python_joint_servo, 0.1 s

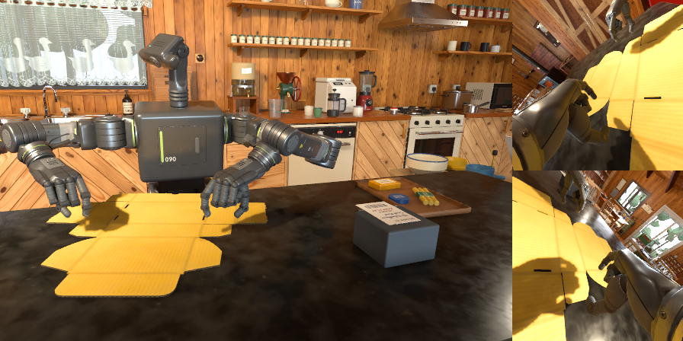R joints 101 85 -81 123 96 -46 -1, 465 -275 50, 20 16 -97, 76 60 26, 41, tips 15 8 118, 15 85 119, 6 43 75, -10 40 66, -21 39 59. L joints 90 36 -67 92 100 -58 -22, 558 36 50, 8 -24 -97, -30 92 -26, 41, tips 15 -8 118, 15 -86 119, 6 -43 75, -10 -40 66, -21 -39 59. Torso joints 176. Base. Camera 1272 -116 353, -92 29 -27, 30 95 1
right.servo_j([1.758, 1.489, -1.421, 2.144, 1.676, -0.798, -0.017])
right.gripper.move(0.041)
right.move_thumb(0.015, 0.008, 0.118)
right.move_index(0.015, 0.085, 0.119)
right.move_middle(0.006, 0.043, 0.075)
right.move_ring(-0.010, 0.040, 0.066)
right.move_little(-0.021, 0.039, 0.059)
left.servo_j([1.574, 0.636, -1.172, 1.599, 1.750, -1.015, -0.387])
left.gripper.move(0.041)
left.move_thumb(0.015, -0.008, 0.118)
left.move_index(0.015, -0.086, 0.119)
left.move_middle(0.006, -0.043, 0.075)
left.move_ring(-0.010, -0.040, 0.066)
left.move_little(-0.021, -0.039, 0.059)
torso.move(0.176)
base.move(0.000, 0.000, 0.000)

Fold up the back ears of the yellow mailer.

right.servo_j([1.732, 1.491, -1.437, 2.154, 1.648, -0.764, -0.011])
right.gripper.move(0.042)
right.move_thumb(0.014, 0.007, 0.118)
right.move_index(0.015, 0.086, 0.119)
left.servo_j([1.549, 0.638, -1.179, 1.609, 1.734, -0.994, -0.391])
left.gripper.move(0.042)
left.move_thumb(0.014, -0.007, 0.118)
